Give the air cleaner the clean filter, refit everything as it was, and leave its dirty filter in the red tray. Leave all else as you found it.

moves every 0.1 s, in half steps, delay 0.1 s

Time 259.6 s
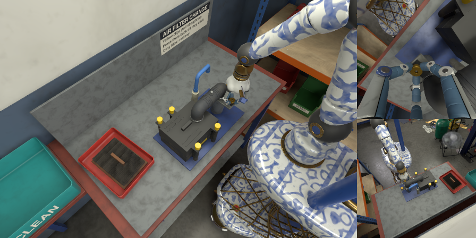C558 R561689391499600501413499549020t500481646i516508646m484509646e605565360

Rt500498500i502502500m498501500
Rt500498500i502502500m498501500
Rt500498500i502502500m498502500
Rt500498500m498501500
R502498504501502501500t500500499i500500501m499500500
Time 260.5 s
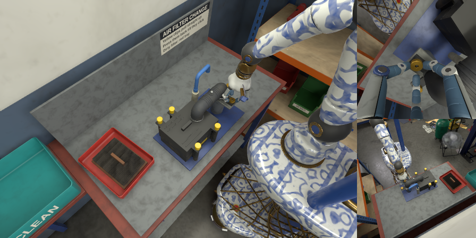C558 R561688395490599508417487555029t500477646i520511646m481511646e608564355

R473502467506506505500
R473504464503502503500t500505498
R498508473t500507498
R528510485t500506498
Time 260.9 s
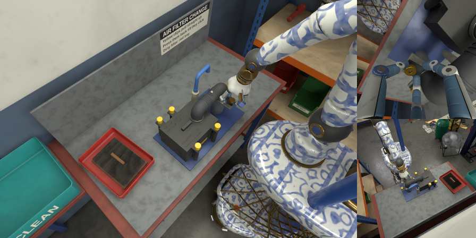C558 R557688389486598512420482557030t500476647i520511646m480512647e607563352

R542510493t500501500
R542510498t500499500m500495499
R526502513
R501492531m503491497
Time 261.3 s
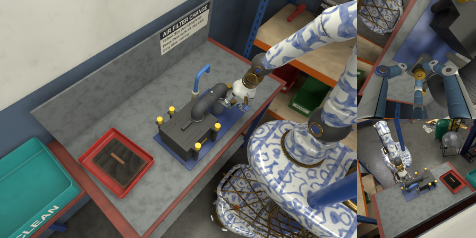C558 R564690388486598512420481557031t500478646i520511646m479515647e609562351

R486488542i499501500m500497499
R480486539i495502500
R476490514i491500499m500501501
R472496483i493500499
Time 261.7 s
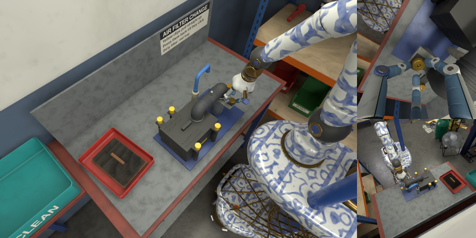C558 R561688395486598512420482558030t500478646i523512647m480510646e608563354

R472500466i498500499
R473504464
R498510473t500507499i501500500
R528510485t500506499
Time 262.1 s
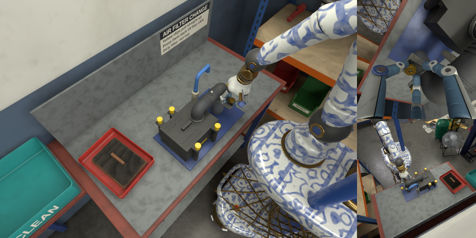C558 R557688389486598512420482557030t500476647i519511646m480511647e607563352

R542510493t500501500
R544510497t500499500m500496499
R526502513m501490498
R501492531m503492498
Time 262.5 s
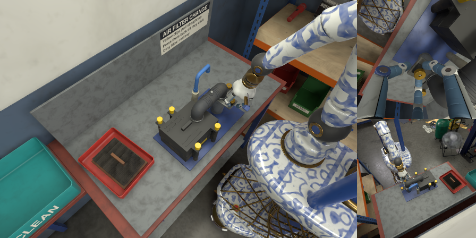C558 R565690388486598512420481557031t500478646i520511647m479515647e609562350

R486488542m501497500
R479486540i496502499m501500500
R476490514i492501498m500501500
R474496484i493501498
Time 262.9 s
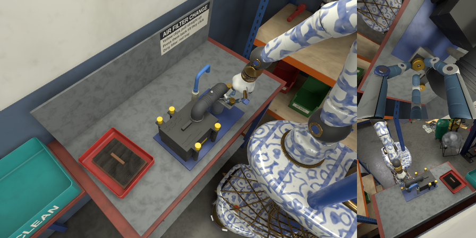C558 R561688396486598512420482557030t500478646i523511647m481511647e608563354

R472500466i498501500
R473504464
R499510475t500507498
R528510485
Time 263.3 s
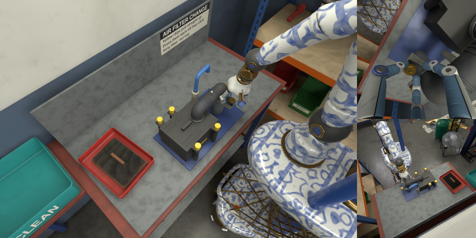C558 R557688389486598512420482557030t500476647i520512647m480511646e607563352

R544510491t500501500
R544510497t500499500m500496500
R525502515m503493499
R500492533m503492498
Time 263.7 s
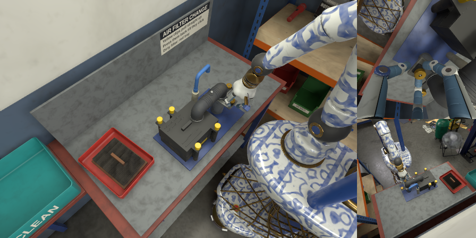C558 R565690388486598512420481557031t500478646i520512647m479515647e609562350

R484488540m501497499
R480486539i495502499
R478490512i492501498
R472498483i494500498m500501500
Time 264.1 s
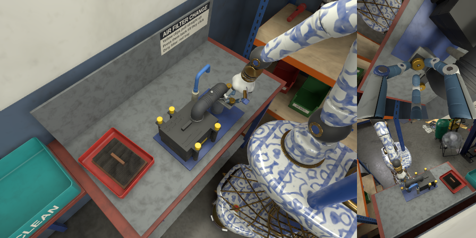C558 R561688396486598512420482558030t500477646i522511647m481511646e608563354

R472502466i498500499
R473504464
R498508473t500506499
R528510485t500505499
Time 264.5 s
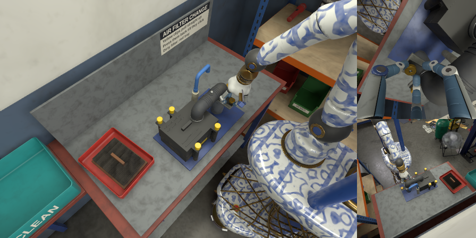C558 R557688389486598512420482557030t500476647i519511646m481511646e607563351

R542510493t500501500
R542510498m500496500
R525502515m501490499
R501492531i501500501m503492499
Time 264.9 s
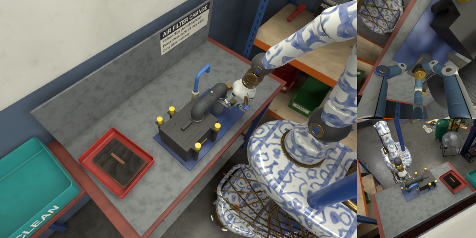C558 R564690388486598512420481557031t500478646i519511646m479515647e609562351

R487488540t500499500m501497499
R480486539i496502500
R476492514i492501498m500501500
R472498483i493501498
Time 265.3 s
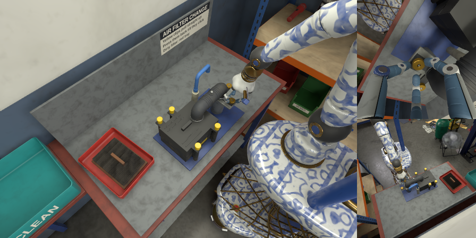C558 R561688395486598512420482557031t500477646i523511648m481511646e608563354

R472500466i497501499
R475502466t500505499i499501500
R501506487t500507498i501500500
R529506507t500505499
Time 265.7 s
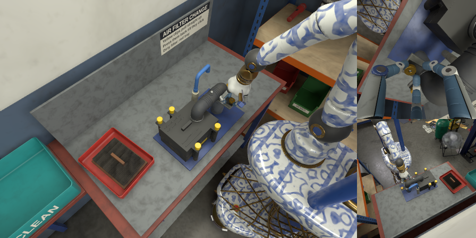C558 R557688389486598512420482557030t500476647i519512646m481511646e607563352

R526502510t500501500
R510502504
Rt500499500
R500500500
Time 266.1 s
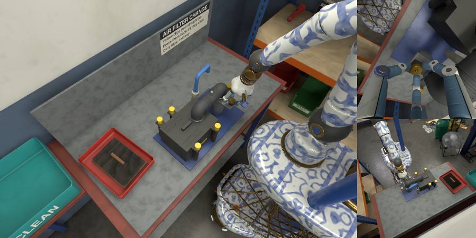C558 R561689391486598512420482557029t500478646i520512646m480511646e608563352

R502498504
R504494523
R503492535
R491494513
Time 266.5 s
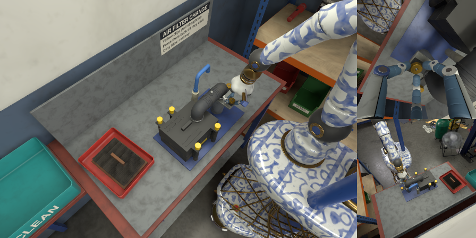C558 R561688394486598512420482558030t500477646i520512646m480511646e608563353

R477498484
R472500466t500501500
R475504463t500505499
R499508475t500507498
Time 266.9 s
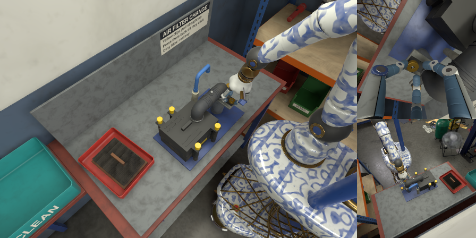C558 R557688390486598512420482557033t500472648i520512646m480511646e606563352

R528510485
R542512493t500501500
R544510497t500499500m500496500
R526502513m501490499
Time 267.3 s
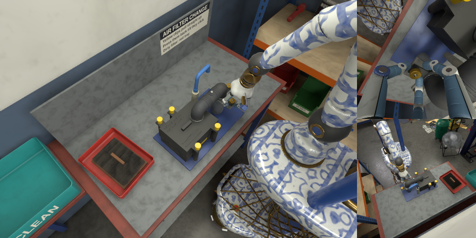C558 R562690388485598512420481557033t500478646i520512646m478519648e608562350

R501492531t500499500m503492498
R486488542m501497499
R480486539i495501499m501500500e499504524
R475490512i491500498m500501500e498502514
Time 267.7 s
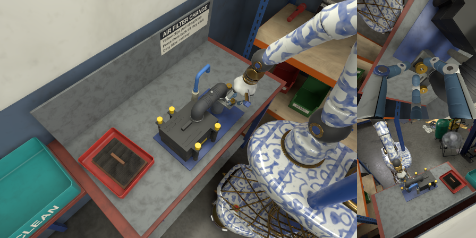C558 R562689394486598512420482557034t500477646i527511648m480510646e608563354

R472496483i492500498
R472502466i498501500
R475504466t500505499
R499508475t500507499
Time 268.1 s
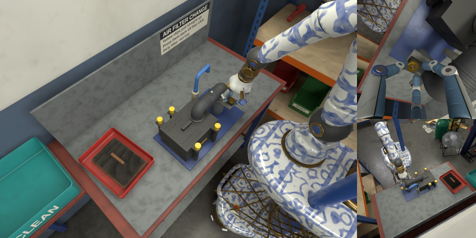C558 R557688390486598512420482557032t500472648i519512646m480511646e607563353

R528510485
R544512491t500501500
R544512497t500499500m500496500
R525502515m503493499
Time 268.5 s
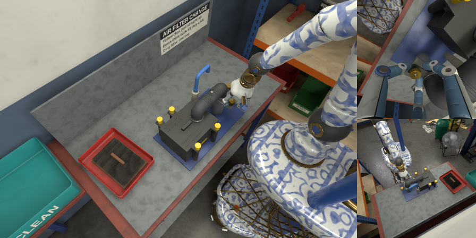C558 R563690388485598512420481557033t500478647i519512646m478519648e609562351

R500492533m503492499
R486488542m501497500
R480486539i495502499
R478490512i492500498m500501500
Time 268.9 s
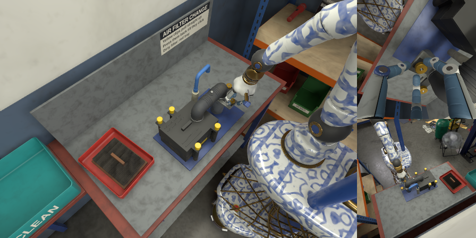C558 R562689394486598512420482557033t500477647i526511648m480510647e608563354

R472496483i494500499
R472500466i498500500
R475504463i500501500
R498510473t500507498i501500500
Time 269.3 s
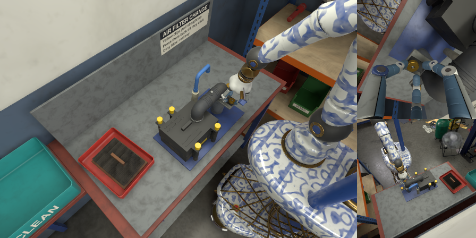C558 R558688390486598512420482557032t500472648i519511647m481511647e607563353

R526510486
R542510493t500501500
R544510497t500499500m499496499
R526502513m502493498
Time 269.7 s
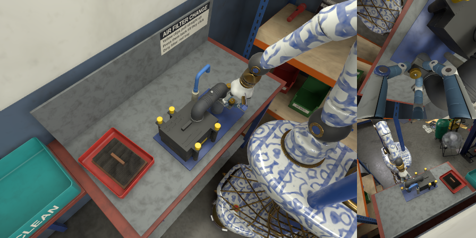C558 R563690388485598512420481557033t500478646i520511647m478519648e609562351

R501492531m503492498
R484488540m501497500
R480488539i495502499m500499500
R476492514i492501498
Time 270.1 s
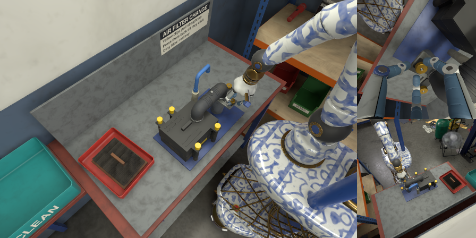C558 R562689394486598512420482557033t500477646i527510648m480510646e608563354

R472496483i493501498
R472500466i498501499
R475504466t500505499i500501500
R499508475t500507499
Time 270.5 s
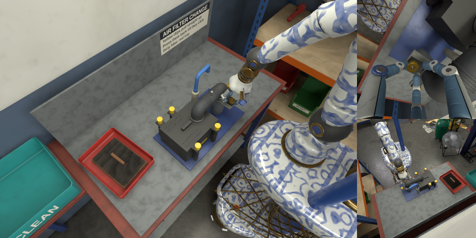C558 R557688390486598512420482557032t500472648i519512646m480511646e606563353

R528510485t500505499
R544510491t500501500
R542510498t500499500m500496500
R525504515m502490499
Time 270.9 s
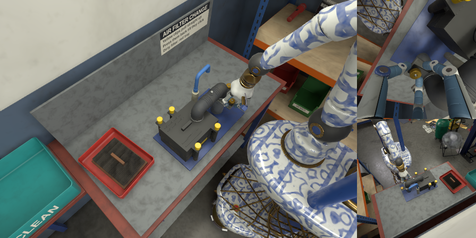C558 R563690388485598512420481557033t500478647i520512646m478519648e609562351

R501494531m503492498
R486488542i499500500m501497499
R482486537
R486494506i491500499m500501501
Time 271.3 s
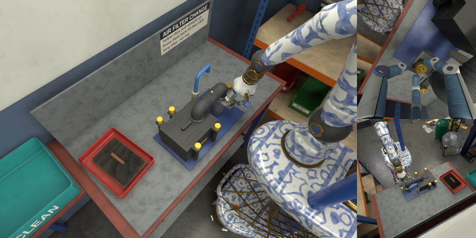C558 R562689394486598512420482557033t500477647i527511648m480510646e608563354

R493504472i493500499m500501501
R496504472i498500500
hold
Ri501500500
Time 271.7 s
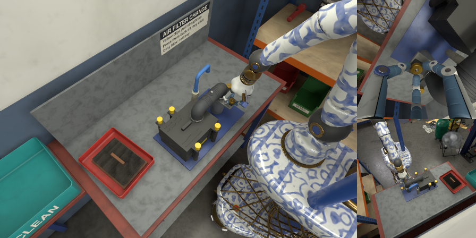C558 R561689391486598512420482557029t500477647i519512647m480511647e608563353

hold
hold
hold
R499482499500498500500t500495500i505502500m496503500
R499464499500494500500t500489500i510505500m491506500
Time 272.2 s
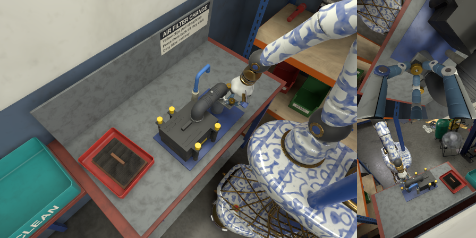C558 R561689391486598512420482557030t500477647i520512647m480511647e608562351

R500458500500482497500t500485500i514508500m486508500
R500462500498470496500t500483500i515509500m485509500
R499464501498466496500
R499466501500466497500t500494500
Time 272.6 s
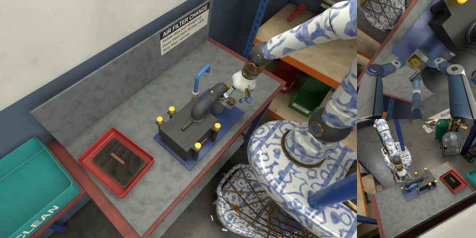C558 R561680391486599509412484544063t500460647i534520647m466520647e611561345

R499468501501466496500
R499470501500466494500
R497472503500464494500
R497474503501464496500
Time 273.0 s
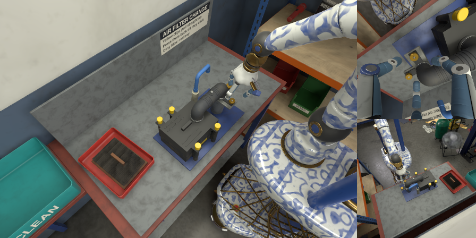C558 R560673391488599506403487519071t500456647i538522647m462522647e613561341

R497476503501466496500
R496478504500466494500
R495480506498466496500
R495480506500468497500
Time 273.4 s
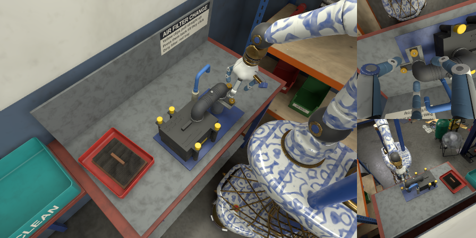C558 R560668392490599504401490492071t500456647i538522647m462522647e613561341

R492478509501468496500
R488476513500468494500
R481484518500468494500
R478496521501466496500
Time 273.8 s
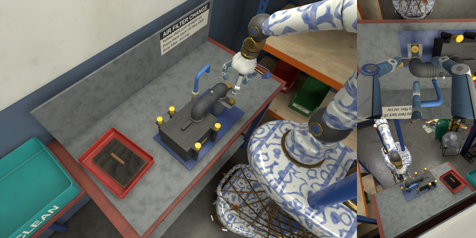C558 R557663394493600502406494468071t500456647i538522647m462522647e612561344

R478506521501466496500
R480512522501466496500
R481512521501466496500
R482514516500466497500
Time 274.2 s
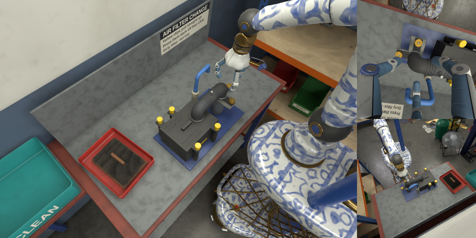C558 R553665399496600501417497444071t500456647i538522647m462522647e608563352

R486518512500470497500
R489522512501476496500
R493514507501486499500
R497506503500496500500
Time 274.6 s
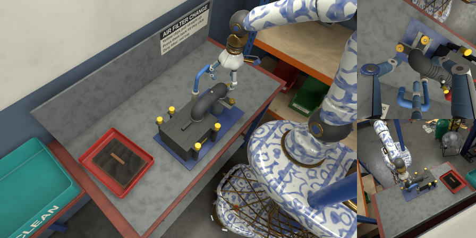C558 R550669401499600500430499428071t500456647i538522647m462522647e605565358

hold
hold
hold
R500518500e501506514
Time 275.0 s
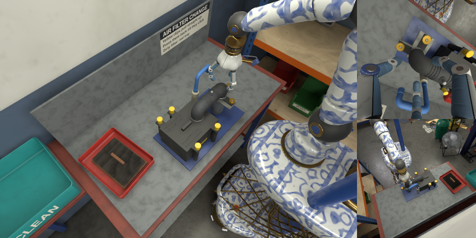C558 R550669402499600500431499428071t500456647i538522647m462522647e605565359

R500540500
R500550500501500499500
R499550499
R500548500
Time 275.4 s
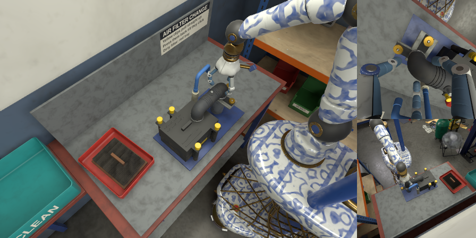C558 R549679401499600501431500428071t500456647i538522647m462522647e603567364

R500542503
R500524500
hold
hold
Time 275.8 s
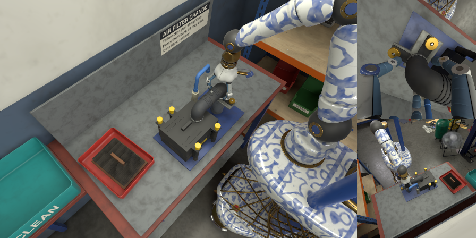C558 R549685401499600501431500428071t500456647i538522647m462522647e601569368

Rt500503500i497498500m503498500
Rt500505500i496497500m505497500
Rt500505500i495497500
Rt500505500i495497500m505497500
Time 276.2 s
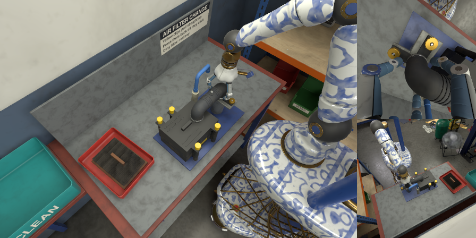C558 R549685401499600501431500428063t500460647i535520647m466520647e601569367

Rt500505500i495497500m505497500
Rt500505500i495497500m505497500
Rt500505500i495497500m505497500
Rt500505500i495497500m505497500
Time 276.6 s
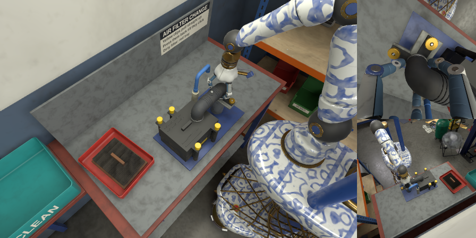C558 R549685401499600501431500428051t500466647i529517647m471517647e601569367

Rt500505500i498499500m505497500
Rt500501499i498499499m502498499
Rt500507497i490494496m510494496
Rt500513495i482490492m517490492
Rt500518494i477487490m522487490
Rt500517494
Ri479488491m521488491
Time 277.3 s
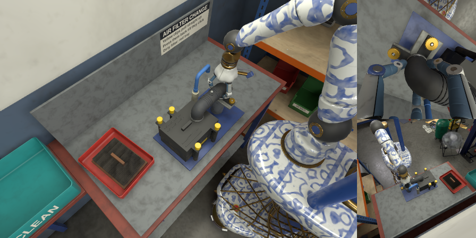C558 R549685402499600501431500428045t500469646i527516646m474515646e601569368

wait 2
R500498503
R500500503
R504500498
R507500496
R500500500
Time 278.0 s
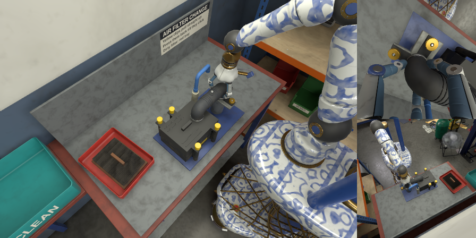C558 R550685401499600501431500428045t500469646i527516646m474515646e602569367

R493500507
R499500501
R507500493
R503500497
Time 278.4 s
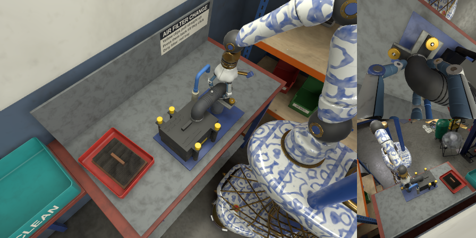C558 R550685401499600501431500428045t500469646i527516646m474515647e602569367

R495500506
R499500501
R505500494
R501500499
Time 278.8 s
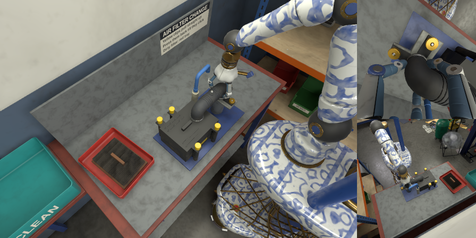C558 R550685401499600501431500428045t500469646i527516646m474515647e602569367

R493500507
R499500501
R505500494
R501500499
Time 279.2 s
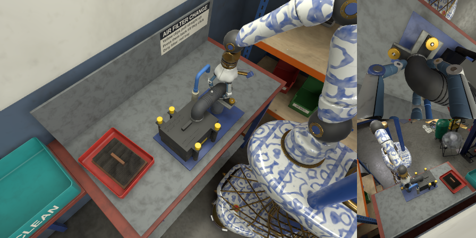C558 R550685401499600501431500428045t500469646i527516646m474515647e601569367

R495500506
R500500500
R507500493
R501500499
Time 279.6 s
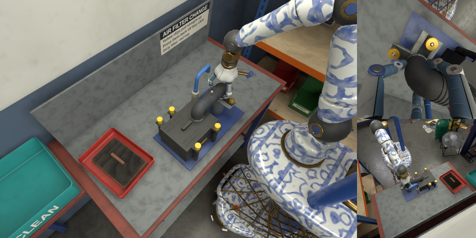C558 R550685401499600501431500428045t500469646i527516646m474515647e602569367

R493500507
R499500501
R505500494
R501500499
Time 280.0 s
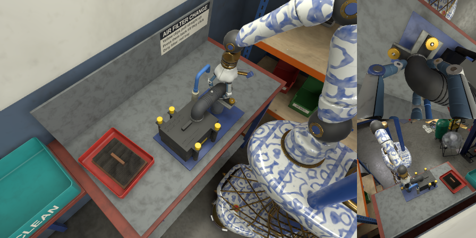C558 R550685401499600501431500428045t500469646i527516646m474515647e601569367

R495500506
R499500501
R507500493
R503500497
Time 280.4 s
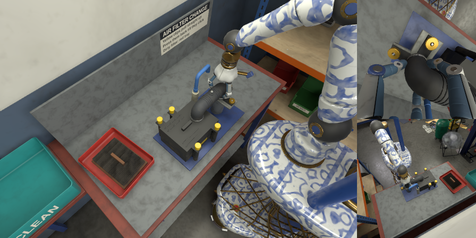C558 R550685401499600501431500428045t500469646i527516646m474515647e601569367

R495500506
R499500501
R505500494
R501500499
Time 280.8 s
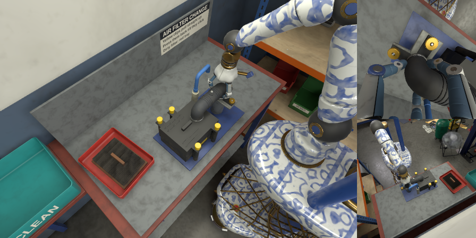C558 R550685401499600501431500428045t500469646i527516646m474515647e601569367

R493500507
R499500501
R507500493
R501500499
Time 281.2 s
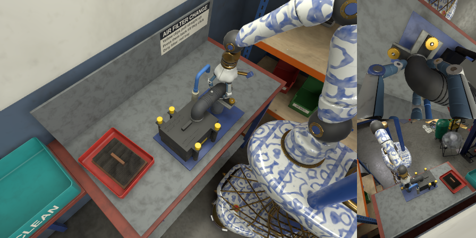C558 R550685401499600501431500428045t500469646i527516646m474515647e601569367

R495500506
R500500500
R507500493
R501500499
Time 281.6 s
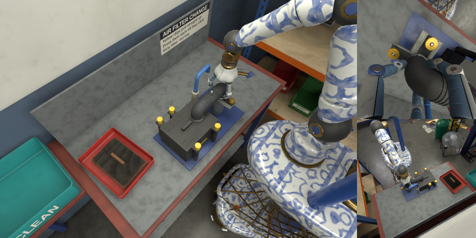C558 R550685401499600501431500428045t500469646i527516646m474515647e601569367

R493500507i480487491m521489490
R499500501
R505500494
R501500499
